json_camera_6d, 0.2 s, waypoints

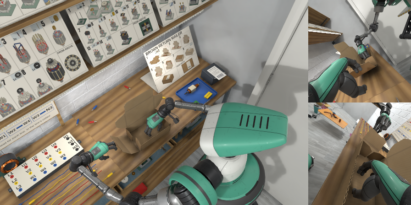R 0 176 1626, -3 60 80, -86 40 -33, 47, tips 15 16 124, 24 78 125, 7 78 125, -10 40 67, -21 39 59. L -232 270 1441, 32 27 91, -63 78 -1, 45, tips 15 -19 124, 23 -79 125, 6 -79 125, -10 -40 66, -21 -39 59. Base. Camera 1410, 1 -61 -79
{"right": {"position": [0.000, 0.176, 1.626], "rotation": [0.517, 0.694, -0.501, -0.856, 0.397, -0.331], "gripper": 0.047, "thumb": [0.015, 0.016, 0.124], "index": [0.024, 0.078, 0.125], "middle": [0.007, 0.078, 0.125], "ring": [-0.010, 0.040, 0.067], "little": [-0.021, 0.039, 0.059]}, "left": {"position": [-0.232, 0.270, 1.441], "rotation": [0.710, 0.567, -0.417, -0.628, 0.778, -0.012], "gripper": 0.045, "thumb": [0.015, -0.019, 0.124], "index": [0.023, -0.079, 0.125], "middle": [0.006, -0.079, 0.125], "ring": [-0.010, -0.040, 0.066], "little": [-0.021, -0.039, 0.059]}, "base": [0.000, 0.000, 0.000]}

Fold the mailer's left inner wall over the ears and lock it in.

{"right": {"position": [0.000, 0.182, 1.633], "rotation": [0.516, 0.692, -0.505, -0.856, 0.396, -0.332], "gripper": 0.043, "thumb": [0.017, 0.019, 0.124], "index": [0.025, 0.077, 0.126], "middle": [0.007, 0.078, 0.125], "ring": [-0.010, 0.040, 0.067], "little": [-0.021, 0.039, 0.060]}, "left": {"position": [-0.233, 0.281, 1.457], "rotation": [0.710, 0.566, -0.418, -0.627, 0.779, -0.011], "gripper": 0.052, "thumb": [0.015, -0.013, 0.124], "index": [0.024, -0.080, 0.125], "middle": [0.006, -0.081, 0.125], "ring": [-0.010, -0.040, 0.067], "little": [-0.020, -0.039, 0.060]}, "base": [0.000, 0.000, 0.000]}
